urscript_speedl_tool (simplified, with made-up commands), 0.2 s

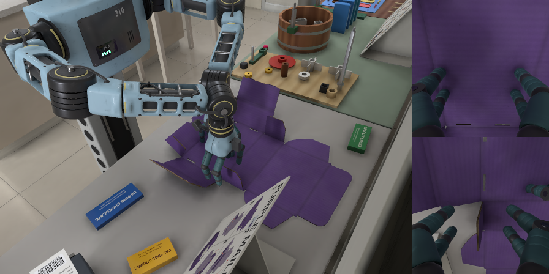R -4 622 557, 0 100 0, 62 0 79, 74, tips 18 -45 131, 19 45 131, -19 44 131, -19 -45 131. L -11 670 705, 0 100 0, 79 0 -62, 98, tips 19 57 131, 19 -57 131, -19 -57 131, -19 57 131. Base. Camera 1486, -6 67 74, 100 8 0

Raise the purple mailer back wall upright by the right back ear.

right: speedl(in_tool([0.000, 0.000, 0.000, 0.00, 0.00, 0.00]), a=5)
right: rq_move(83)
right: set_thumb([0.000, 0.000, 0.000])
right: set_index([0.000, 0.007, 0.000])
right: set_middle([0.000, -0.077, 0.000])
right: set_ring([0.000, 0.080, 0.000])
left: speedl(in_tool([0.000, 0.000, 0.000, 0.00, 0.00, 0.00]), a=5)
left: rq_move(33)
left: set_thumb([-0.005, 0.000, 0.001])
left: set_index([0.000, 0.000, 0.000])
left: set_middle([0.000, 0.000, 0.000])
left: set_ring([0.000, 0.000, 0.000])
set_base([0.000, 0.000, 0.00])
